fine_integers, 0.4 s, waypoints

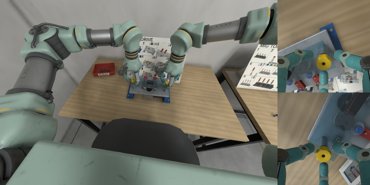R 483 -106 152, -1 0 -100, 100 -3 0, 39, tips 0 -27 146, 24 14 147, -24 14 147. L 482 95 152, 0 0 -100, -10 100 0, 43, tips 0 30 146, 26 -15 147, -25 -14 146. Base. Camera 100 10 542, 60 8 -80, 14 -99 0
48256,-10590,15176,-22550,-21871,108,3882,0,-2726,14636,2402,1355,14658,-2366,1380,14671,48205,9459,15177,1515,-31357,39,4266,0,2951,14642,2562,-1464,14660,-2510,-1448,14628,0,0,0

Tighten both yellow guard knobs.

48291,-10602,15154,-19323,-24765,115,3915,0,-2716,14647,2345,1299,14640,-2394,1404,14682,48257,9435,15161,5738,-30870,52,4276,0,2910,14663,2595,-1475,14670,-2512,-1462,14626,3,0,0
